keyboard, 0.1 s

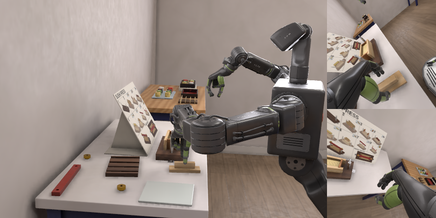R 261 295 1770, -2 100 -3, -81 0 59, 22, tips 15 28 124, 24 65 126, 7 65 125, -10 40 66, -22 39 60. L 94 474 1343, 1 100 -1, -2 -1 -100, 52, tips 15 -13 125, 24 -80 125, 7 -80 125, -10 -40 66, -21 -39 59. Base. Camera 528, 0 21 98, 100 -2 0

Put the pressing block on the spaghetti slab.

R> x1 L> f6 x7 thumb 0 -1 0 index 0 2 0 middle 0 2 0
